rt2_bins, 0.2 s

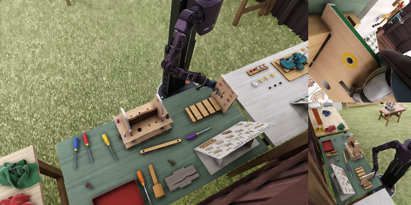R 457 -108 116, 98 -18 1, 17 96 -21, 13, tips 13 25 104, 18 51 105, 4 50 105, -10 48 103, -23 52 92. Base. Camera 774 -948 1300, -39 30 -87, 59 81 1

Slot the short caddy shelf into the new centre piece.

0 128 128 128 128 128 128 235 128 128 128 128 126 128 128 125 128 128 125 127 128 125 128 128 128 128
